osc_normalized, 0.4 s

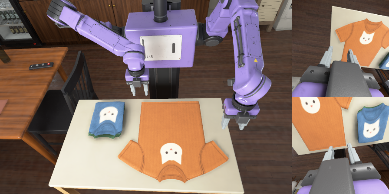R 350 -92 240, 0 0 -100, 3 -100 0, 45. L 542 263 272, 0 0 -100, -2 -100 0, 49. Base. Camera 930 34 894, -64 -12 -76, -7 99 -9

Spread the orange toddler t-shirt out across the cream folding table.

[0.232, 0.000, -0.163, 0.000, 0.003, 0.360, 0.10, 0.057, -0.071, -0.196, 0.001, 0.001, -0.367, 0.11, 0.000, 0.000, 0.000]
